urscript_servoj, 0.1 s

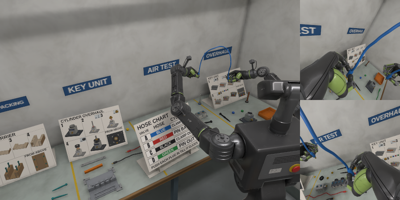R joints 75 33 -44 76 83 -60 51, 644 -100 421, 0 83 -56, 100 0 1, 0, tips 19 37 106, 19 59 107, 6 46 63, -10 43 55, -22 42 51. L joints 87 20 -42 43 92 -68 27, 693 87 457, -11 -83 -55, -99 13 0, 2, tips 17 -34 106, 19 -58 107, 6 -45 63, -10 -43 56, -22 -42 51. Torso joints 472. Base. Camera -524 562 1055, 85 -8 -52, -13 -99 -5
servoj([1.3103, 0.5820, -0.7752, 1.3326, 1.4513, -1.0456, 0.8902]) # right
rq_move(254) # right
set_thumb([0.019, 0.037, 0.106]) # right
set_index([0.019, 0.059, 0.107]) # right
set_middle([0.006, 0.046, 0.063]) # right
set_ring([-0.010, 0.043, 0.055]) # right
set_little([-0.022, 0.042, 0.051]) # right
servoj([1.5218, 0.3425, -0.7356, 0.7469, 1.6125, -1.1824, 0.4731]) # left
rq_move(250) # left
set_thumb([0.017, -0.034, 0.106]) # left
set_index([0.019, -0.058, 0.107]) # left
set_middle([0.006, -0.045, 0.063]) # left
set_ring([-0.010, -0.043, 0.056]) # left
set_little([-0.022, -0.042, 0.051]) # left
set_torso([0.472])
set_base([0.000, 0.000, 0.0000])

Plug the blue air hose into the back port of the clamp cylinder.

servoj([1.3105, 0.5826, -0.7753, 1.3344, 1.4509, -1.0461, 0.8911]) # right
rq_move(255) # right
set_thumb([0.020, 0.048, 0.101]) # right
set_index([0.020, 0.050, 0.102]) # right
set_middle([0.006, 0.046, 0.062]) # right
set_ring([-0.011, 0.044, 0.056]) # right
servoj([1.5213, 0.3437, -0.7358, 0.7503, 1.6121, -1.1823, 0.4755]) # left
rq_move(255) # left
set_thumb([0.018, -0.044, 0.102]) # left
set_index([0.020, -0.049, 0.101]) # left
set_ring([-0.011, -0.043, 0.055]) # left
set_little([-0.021, -0.042, 0.051]) # left
set_base([-0.004, 0.054, -0.0336])
